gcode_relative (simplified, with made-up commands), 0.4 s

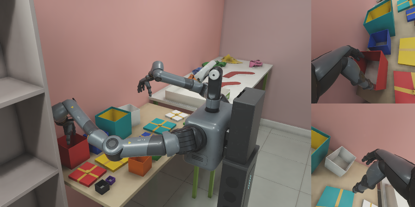R 640 -298 992, 0 0 -100, 97 -23 0, 86, tips 17 -5 124, 28 97 125, 6 98 125, -17 98 121. L 716 298 917, -4 4 -100, -62 78 6, 88, tips 17 5 124, 28 -99 125, 6 -99 124, -17 -99 121. Base. Camera -347 1114 1698, 49 -77 -42, -84 -54 1

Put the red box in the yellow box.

T1 G91 G1 X-0.1 Y-0.6 Z0.2 A0.0 B0.0 C0.0 S86.0
T2 G91 G1 X5.2 Y-2.6 Z-11.4 A-0.2 B-0.2 C-0.2 S87.8
